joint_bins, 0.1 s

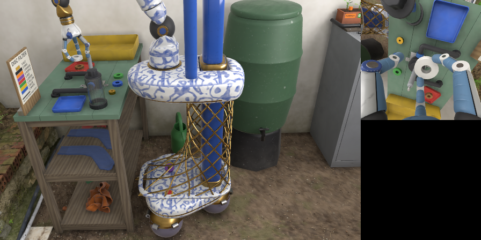R joints -5 22 -12 107 7 59 6, 460 -25 1006, -13 4 -99, 95 -27 -13, 63, tips 0 -47 147, 31 17 148, -33 17 147. Torso joints 570. Base. Camera -33 1415 1528, 2 -85 -53, -100 0 -3

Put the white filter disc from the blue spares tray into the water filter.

135 124 126 127 124 132 113 87 128 128 128 128 128 128 128 128 128 128 128 128 128
